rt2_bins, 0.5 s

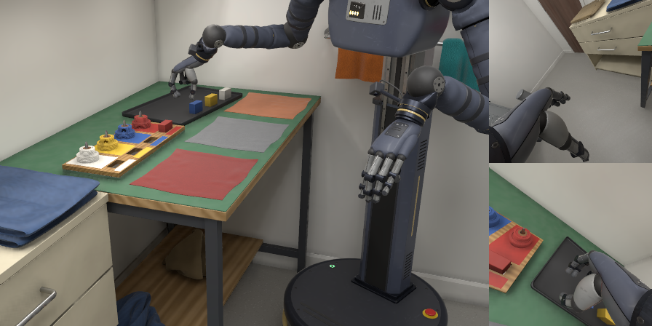R 263 -583 94, 1 -1 -100, 35 -94 1, 39, tips 15 20 124, 24 74 125, 6 74 125, -10 40 66, -21 39 59. L 454 287 113, 0 0 -100, -100 0 0, 96, tips 15 12 123, 21 -106 124, 4 -106 125, -13 -107 122, -28 -104 102. Base. Camera 1400 845 596, -65 -66 -38, -71 70 0

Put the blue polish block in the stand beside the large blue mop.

0 65 94 116 129 129 117 150 128 128 128 128 128 128 128 128 128 128 128 128 128 128 128 128 128 128 128 128 128 0 128 128 128 128 128 128 128 128 128 128 128 128 128 128 128 128 128 128
